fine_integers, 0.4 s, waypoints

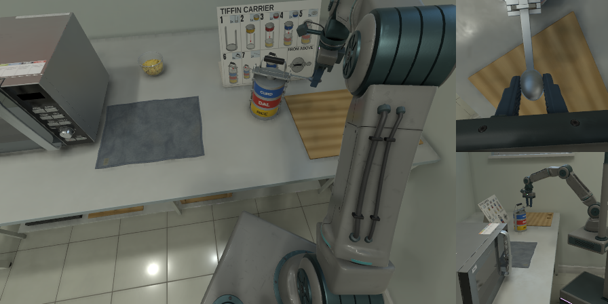R 623 164 189, 0 0 -100, 99 13 0, 27. Base. Camera -14 180 649, 48 23 -85, 43 -90 0
62252,16450,18906,20676,23633,41,2709,0,0,0

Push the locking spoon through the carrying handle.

61946,18996,18865,20681,23646,53,0,-1,2,1
